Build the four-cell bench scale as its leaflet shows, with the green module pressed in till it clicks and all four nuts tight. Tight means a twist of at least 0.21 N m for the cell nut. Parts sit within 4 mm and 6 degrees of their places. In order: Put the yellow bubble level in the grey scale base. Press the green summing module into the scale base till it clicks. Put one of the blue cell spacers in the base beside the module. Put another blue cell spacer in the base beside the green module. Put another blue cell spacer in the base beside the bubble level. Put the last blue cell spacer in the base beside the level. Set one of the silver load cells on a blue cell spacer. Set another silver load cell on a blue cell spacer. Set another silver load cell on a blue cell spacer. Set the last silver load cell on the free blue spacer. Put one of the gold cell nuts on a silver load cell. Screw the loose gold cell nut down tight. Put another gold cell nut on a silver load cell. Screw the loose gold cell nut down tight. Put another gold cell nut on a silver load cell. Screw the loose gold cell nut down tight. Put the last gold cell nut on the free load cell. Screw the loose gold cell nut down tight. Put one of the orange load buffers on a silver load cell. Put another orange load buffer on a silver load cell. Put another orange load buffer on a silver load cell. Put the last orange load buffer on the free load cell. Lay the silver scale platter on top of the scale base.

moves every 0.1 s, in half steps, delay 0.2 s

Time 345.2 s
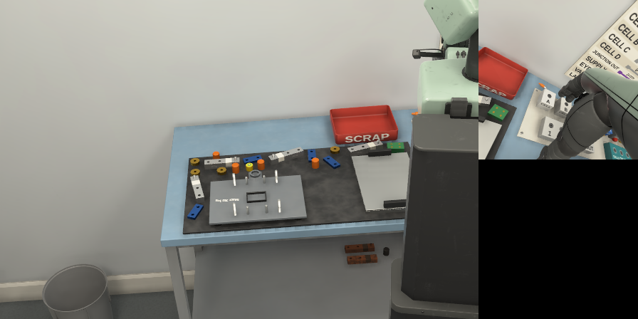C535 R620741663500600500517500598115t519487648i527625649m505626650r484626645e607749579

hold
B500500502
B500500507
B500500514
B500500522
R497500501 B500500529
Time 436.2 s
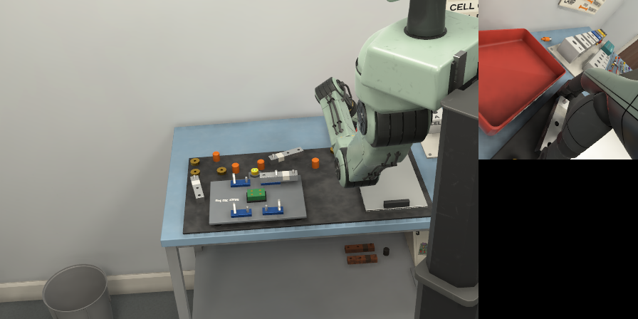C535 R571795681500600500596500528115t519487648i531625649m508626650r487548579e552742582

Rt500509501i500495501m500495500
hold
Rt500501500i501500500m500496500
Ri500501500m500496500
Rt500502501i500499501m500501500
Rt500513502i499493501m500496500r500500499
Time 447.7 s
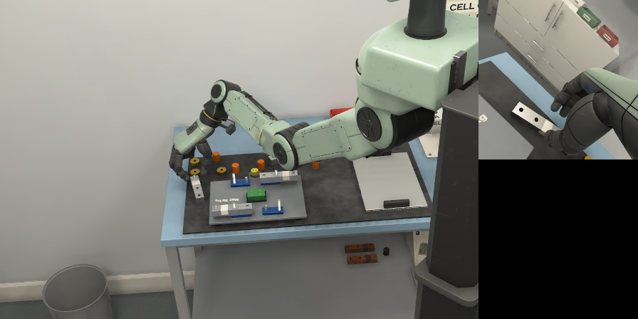C535 R441786646500600500403500477034t520529648i531582650m508583650r487548580e515726585

R500502500t499495501
R502508501m500501500
R502518501
R502532501
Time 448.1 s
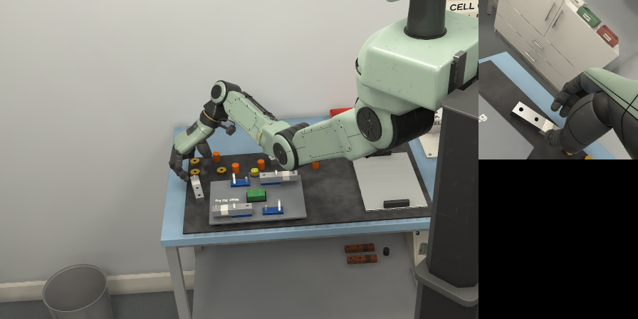C535 R441786646500600500403500477035t520529649i531583650m508583649r487549580e515726585

R500540500
R500532500
R500520500
R500508500
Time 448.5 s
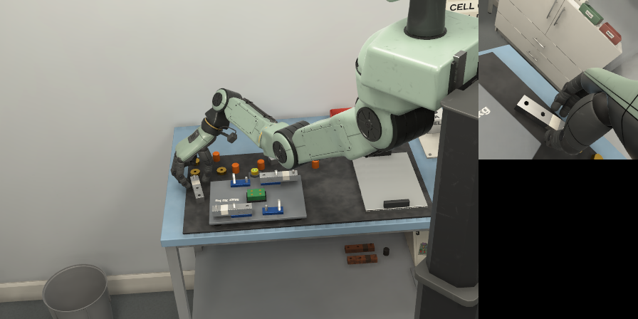C535 R441793646500600500403500477035t519529649i531583650m508584650r487549580e515726586

hold
hold
hold
Rt500502500i500498500m500498500
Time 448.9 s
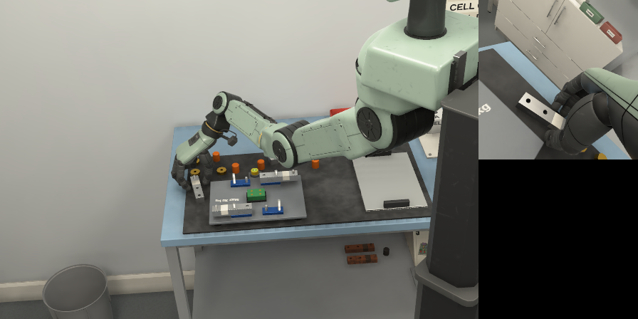C535 R441795646500600500403500477035t519529649i531583650m508584650r487549580e515725586

Rt500505500i500495500m500495500
R500500500t500505500i500495500m500495500
Rt500505500i500495500m500495500
Rt500504500i500495500m500495500
Rt500504500i500495500m500495500
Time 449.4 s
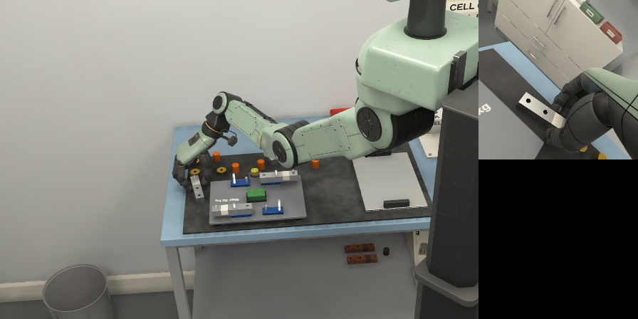C535 R441795646500600500403500477026t520533649i531578650m508579650r487549580e515725586

R500500500t500501500i500500499m500498500
Rt501511497i499494498m500495498r500500498
Rt502523492i498489496m499490495r500500496
Rt503531488i498484495m499486493
Rt503529489r500500496
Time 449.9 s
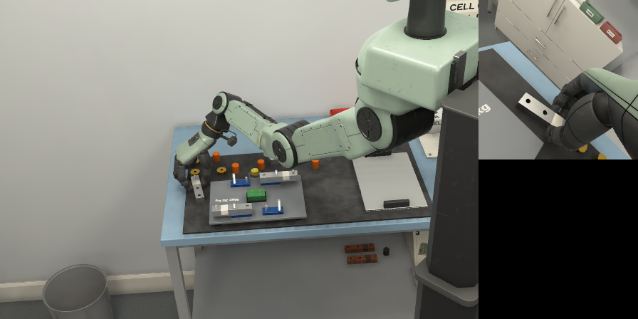C535 R441795646500600500403500477021t520536649i531576650m508575650r487549580e515725586

Rt503529489i498484495m499485494r500500497
Rr500500497
Rr500500497
hold
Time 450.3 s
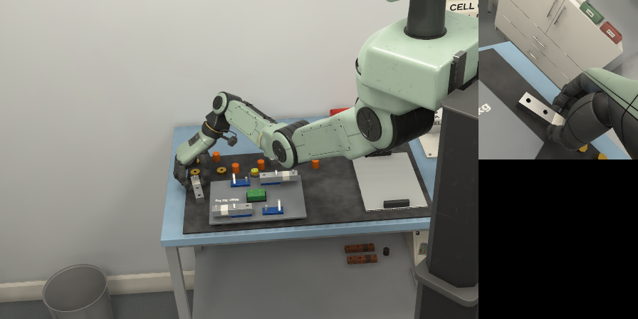C535 R441795646500600500403500477018t520538648i531575650m508575650r487549575e515725586

Rr500501497
R500498500
R500488500r500501497
R503476499500502500500
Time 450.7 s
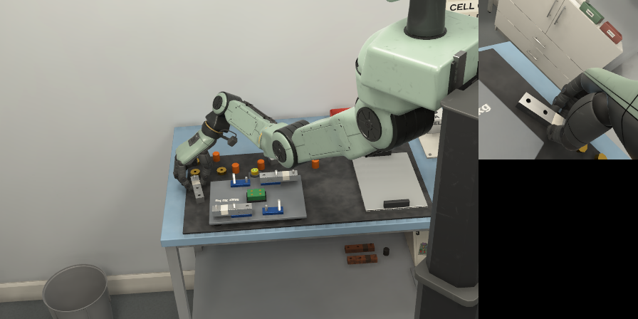C535 R441795646500600500403500477018t520538648i531575650m507575650r487549571e515725586

R509460495500506500500r500501498
R515448492500510500500
R521446488500516500500
R527452484500520500500
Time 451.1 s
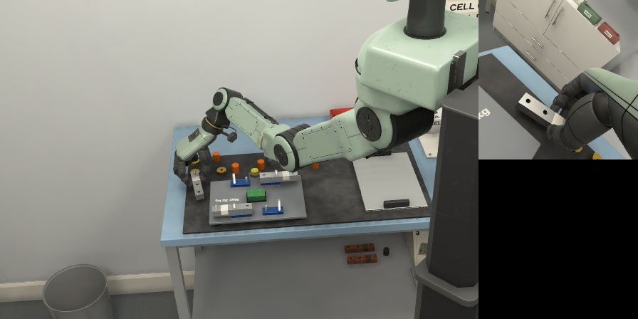C535 R442790646500600500402500479018t520538648i531575650m507575650r487550568e516728584

R531456482498522499500
R534460481498526499500
R542470476498532499500
R550480470498538499500
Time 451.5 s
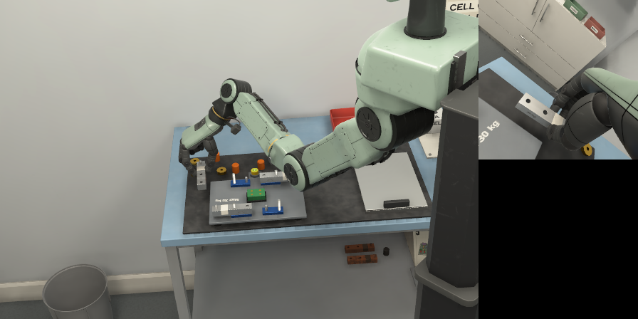C535 R448779642500600501400500494018t520538648i531575650m507575650r487551568e522738577

R556488467498542499500
R561496465498546499500
R565500462498548499500
R566500463498548499500
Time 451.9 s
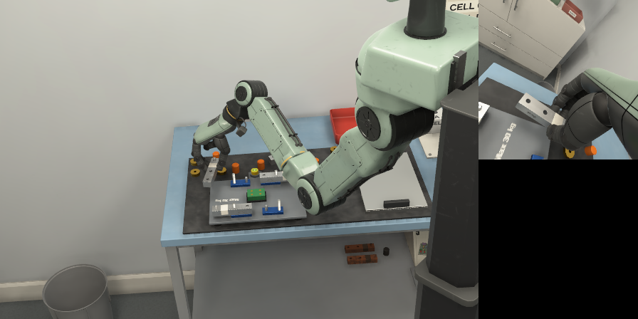C535 R458774636499600500402499522018t520538648i531575650m507575650r487551568e530749566

R566502463499548497500
R564502464499548497500
R564502464499548497500
R564502464499548497500
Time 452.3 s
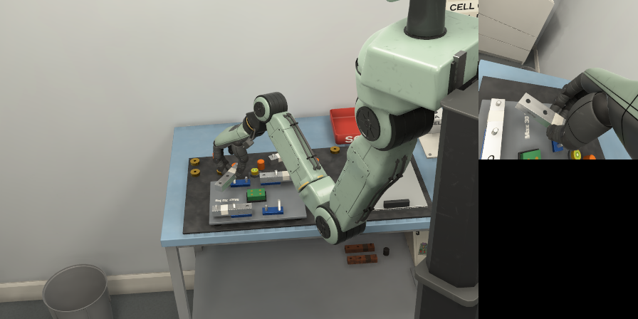C535 R473774628499600500417499556018t520538648i531575650m507575650r487551568e539759550

R564500464500548500500
R566500465500550500500
R566502463499550497500
R564502464499548497500
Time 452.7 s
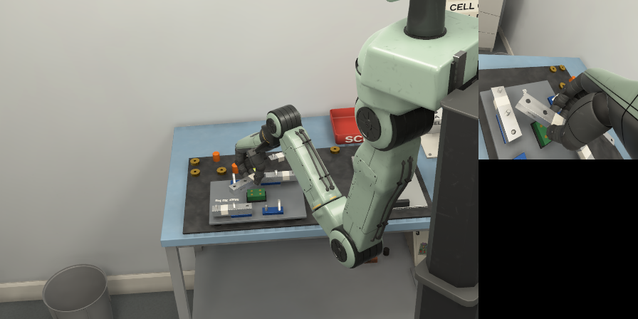C535 R487774620499600500443499582018t520538648i531575650m507575650r487551568e546764536

R560502467499546497500
R558502468499542497500
R546508473499534497500
R531514482498524499500
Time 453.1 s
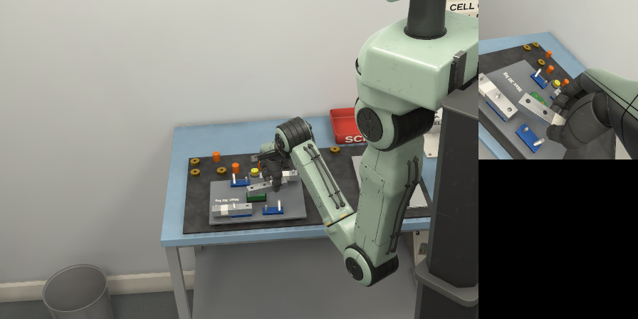C535 R501774612499600501477499597018t520538648i531575650m507575650r487551568e553766525

R518520491498514499500
R506524496
R500516500499500497500
R500504500
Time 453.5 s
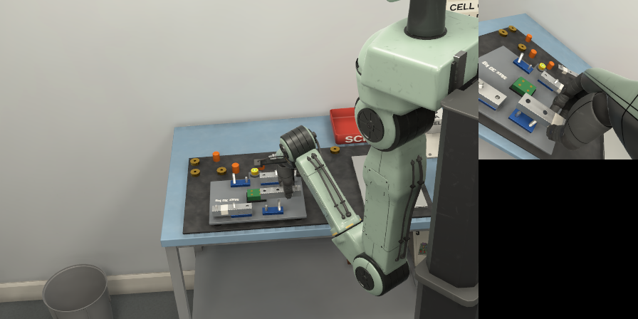C535 R509776607499600501497499600018t520538648i531575650m507575650r487551568e557766518

hold
R500500500
hold
R500500500502500501500
R498502499504500502500
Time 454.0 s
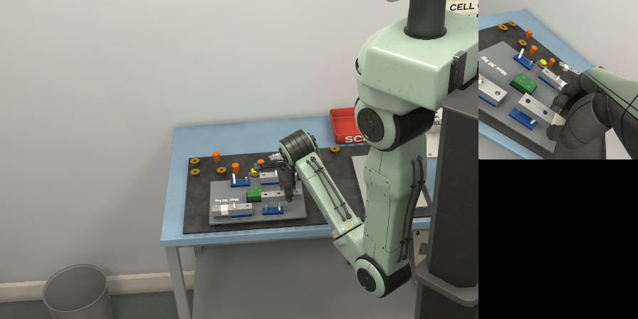C535 R509778607500600500497500600018t520538648i531575650m507575650r487551568e558766518

R498504499504500502500
R500508500
R500510500t502529489m500486493r500501500
R500508500
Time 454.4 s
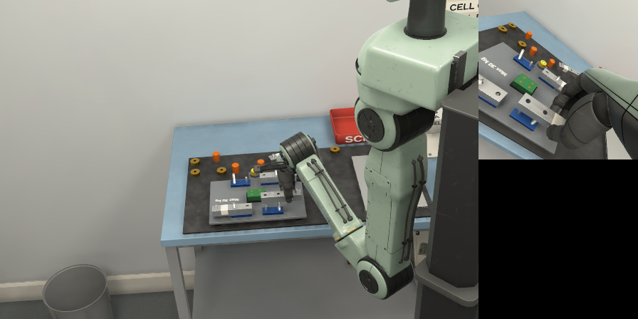C535 R509779607499600502497498600018t520538648i531575650m507575650r487551568e559766516

R500504500
hold
hold
R500506500499502502500
